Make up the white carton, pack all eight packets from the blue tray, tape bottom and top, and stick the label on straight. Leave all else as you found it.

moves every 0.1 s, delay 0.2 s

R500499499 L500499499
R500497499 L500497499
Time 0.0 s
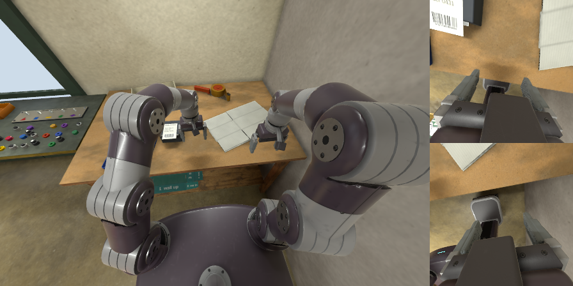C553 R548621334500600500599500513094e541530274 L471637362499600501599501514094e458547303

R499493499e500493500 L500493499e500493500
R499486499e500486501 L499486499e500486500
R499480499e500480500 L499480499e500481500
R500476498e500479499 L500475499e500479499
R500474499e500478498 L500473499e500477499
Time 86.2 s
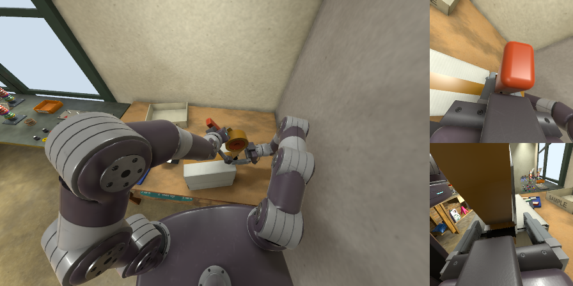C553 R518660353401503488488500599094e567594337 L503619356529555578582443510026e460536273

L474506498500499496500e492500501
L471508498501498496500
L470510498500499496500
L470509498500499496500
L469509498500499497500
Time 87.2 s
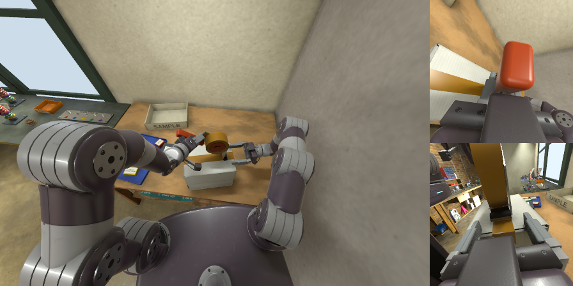C553 R518661353401503488488500599094e567594338 L474627353545541580560420507026e447541279

L461507497500498500500
L461504497
L460503497
L460502498
L459502498
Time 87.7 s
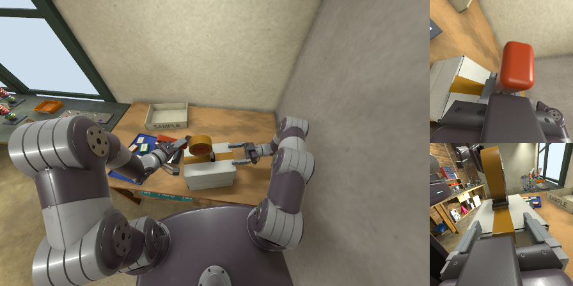C553 R518661353401503488488500599094e567595338 L457629350547537580555416506026e435543282

L460502498
L461502497
L461502497
L462502498
L465502498
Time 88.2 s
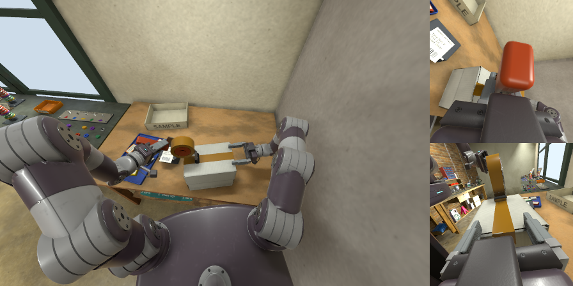C553 R518661353401503488488500599094e567594338 L436629347547537580555416506026e423544281

L470502499
R500505500 L474502500500499504500
L477504501500500504500
L483505501501501500500
L490507501501501497500
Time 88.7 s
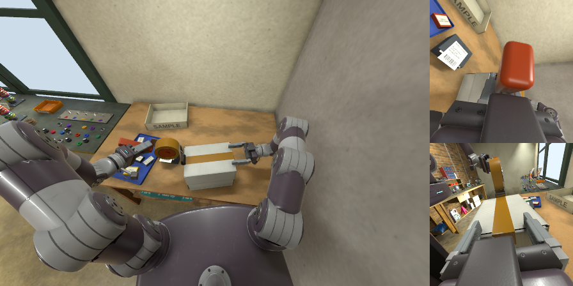C553 R518660353401503488488500599094e567594338 L421630346546539580557418507026e416546280

L497508501501500497500
L504506501500500497500
L510504501
L513503500500500498500
L510501500
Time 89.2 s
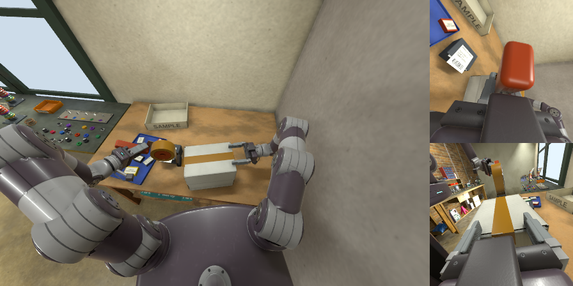C553 R518661353401503488488500599094e567594337 L419635347548537579555417506026e412550283

L505499500
hold
hold
L502504499
L503509499
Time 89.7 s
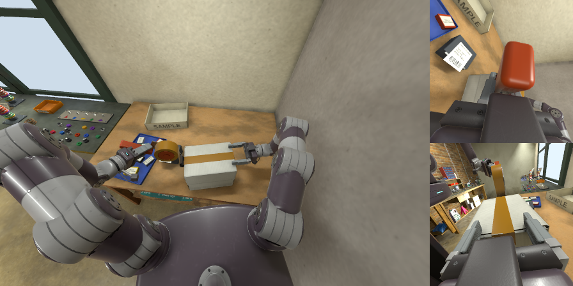C553 R518660353401503488488500599094e568594337 L421635347547538580555417506026e413550284

L503511500
L502511500
L502511499
L502511499
L503506499
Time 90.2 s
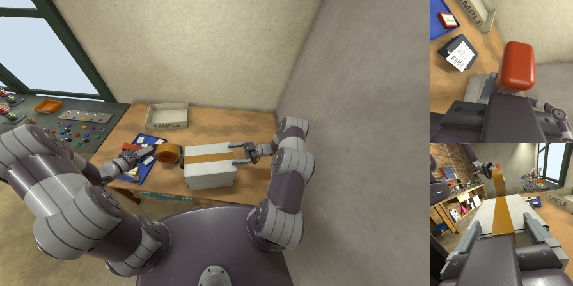C553 R518660353401503488488500599094e568594337 L421642347547538580556417506026e410555286

L503501500
hold
hold
L510491500500500504500
L518484501499500511500
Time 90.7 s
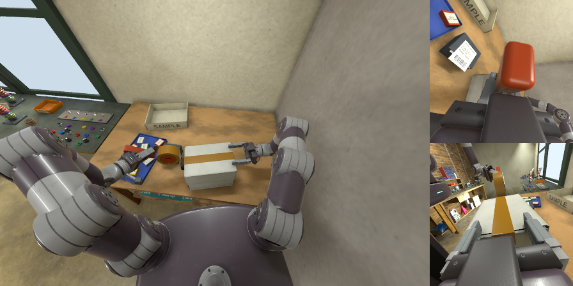C553 R518660353401503488488500599094e568594337 L421644347547538580556417506026e409556287

L522480501499501514500
L522481501499501514500
L522483502499501514500
L523485502498501514500
L523486501498501513500
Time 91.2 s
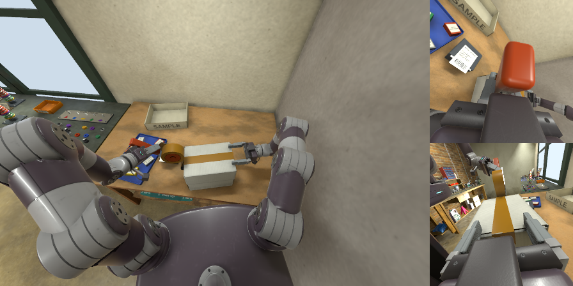C553 R518661353401503488488500599094e567594337 L430635348534552579577437508026e427543280

L523487501499501512500
L516491500500501506500
Le501493503
Le496495509
hold
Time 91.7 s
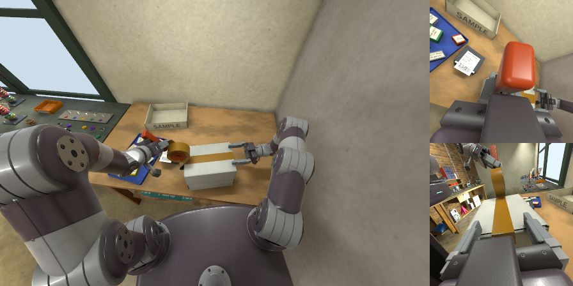C553 R518660353401503488488500599094e567594338 L439631349522559577589455510026e439537272

hold
hold
L492498499501500495500
L480496497501499493500
L473494497501498493500
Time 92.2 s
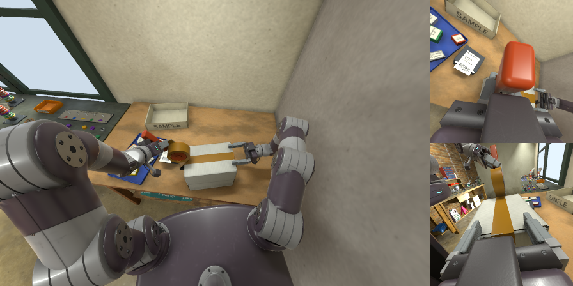C553 R518660353401503488488500599094e567594338 L437631348524559577587452509026e438537273

R500504499 L472491497501498494500
R500498499 L473479497501499492500
R502491500 L473464498502499490500
R511488501 L473457497503499489500
R519489500 L475458495503499489500
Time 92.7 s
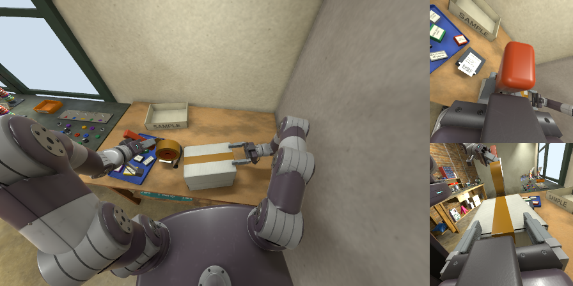C553 R518659353401505488488501599094e567592336 L423622346531554578579440510026e431534270

R524492500 L485474497502499493500
R525494502 L495490499
R516497502
R505499500
L499499499500500499500
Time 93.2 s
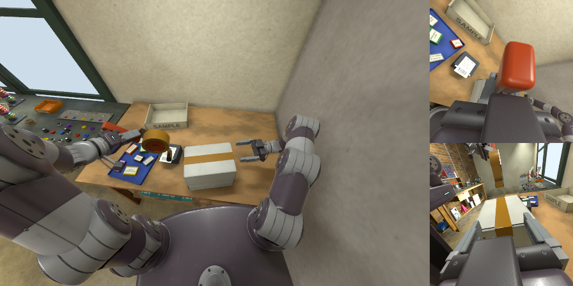C553 R529655354401505488488500599094e573590334 L416611345536550579573433509026e431532267

hold
hold
hold
hold
R499500499 L499498498 B500500499
R496499498500499500500 L496498495500499500500 B501499497
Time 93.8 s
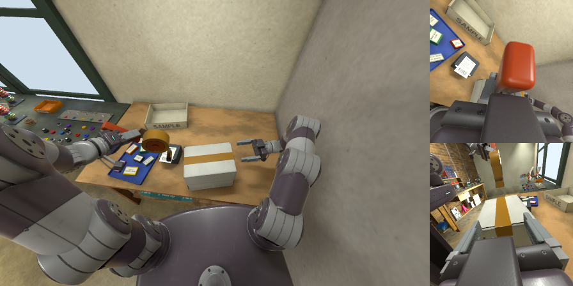C553 R529655354401505488488500599094e573591334 L416611345536550579573433509026e431532267

R492499498500498500500 L493498492500498500500 B502498493
R489499498500497500500 L490499489501498499500 B503497489
R486500497500497500500 L487499486501497499500 B504496485
R484500497501497500500 L485499484500496499500 B505495483
R481499496501496500500 L483498482500496499500 B506494481
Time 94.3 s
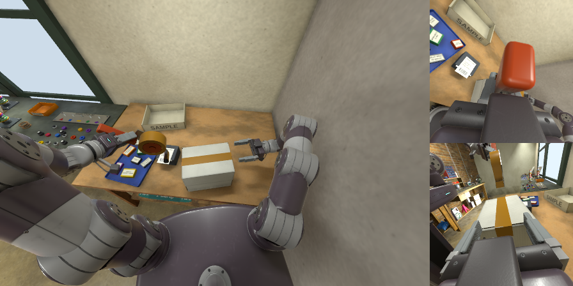C553 R523655354401505484484500599094e569590336 L411611340532550581573433512026e430532265

R481499495500496500500 L483498480500496499500 B506494480
R479499495500496500500 L482498479500496499500 B507493478
R480499495500496500500 L483498479501496499500 B507493479
R481499495500496500500 L483499479501495500500 B506494479
R482500495500497500500 L485499480500496500500 B505495481
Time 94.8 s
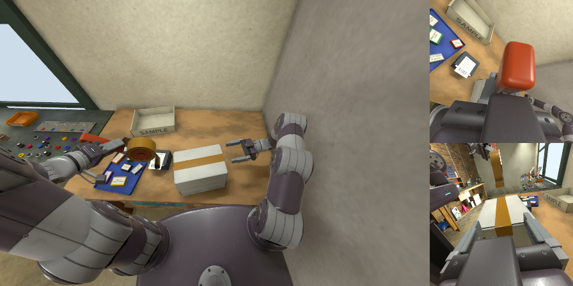C553 R513655352403505477477500597094e562590338 L403611331527550582572433517026e429532262

R484499494500497500500 L486499481500497499500 B505495482
R486499494500497500500 L488499484501497499500 B505495485
R490499496500498500500 L492499488501497499500 B504496488
R493499497 L495498492500498499500 B502498492
R497499498500499500500 L497498495
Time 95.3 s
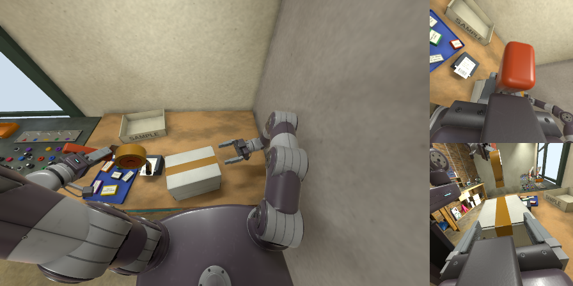C553 R505655350404505472471500596094e556589339 L396611322522549584571433521026e427532259

R499499498
L500499497
hold
hold
R501500499
